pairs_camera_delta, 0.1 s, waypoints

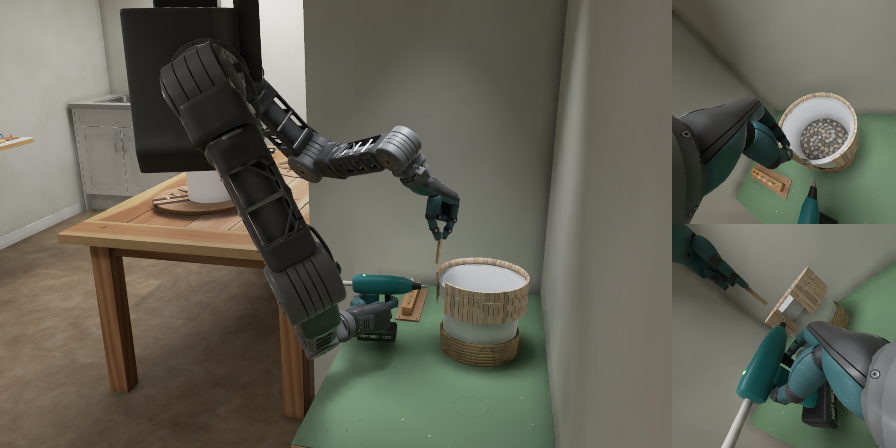R 90 167 1435, 13 -24 96, 99 5 -12, 34, tips 14 15 124, 14 84 125, 6 45 63, -10 44 56. L 229 22 1384, 1 96 30, -88 15 -45, 0, tips 15 -38 123, 17 -54 124, 6 -45 63, -10 -43 55. Camera 735, -2 -95 -31

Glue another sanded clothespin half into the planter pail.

R: position x=+1 y=-1 z=+0 grip=-15 thumb thumb_x=+3 thumb_y=+10 thumb_z=-1 index index_x=+2 index_y=-11 index_z=+0 middle middle_x=+0 middle_y=+0 middle_z=+0 ring ring_x=+0 ring_y=+0 ring_z=+0 | L: position x=+3 y=+4 z=-15 rotation rx=-0.1 ry=+0.1 rz=-0.1 thumb thumb_x=+1 thumb_y=-9 thumb_z=-3 index index_x=+1 index_y=+11 index_z=-4 middle middle_x=+0 middle_y=+0 middle_z=+0 ring ring_x=+0 ring_y=+0 ring_z=+0
